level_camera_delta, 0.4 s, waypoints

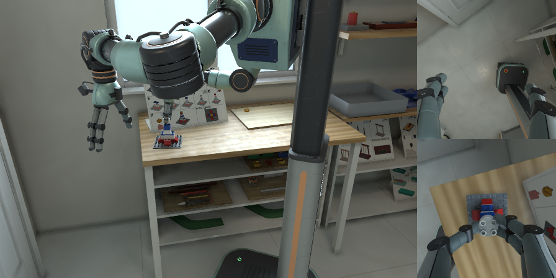R -198 593 1464, -17 98 0, -1 0 100, 22, tips 0 -19 144, 12 20 146, -12 20 146. L -259 382 837, 0 100 0, 37 0 93, 126, tips 0 75 145, 12 -74 147, -12 -74 147. Base. Camera 717, 0 43 90, 100 1 0

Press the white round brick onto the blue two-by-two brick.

R501505501502500499485t500531484i500474488m500474489 L500500500500500500500 B500500500
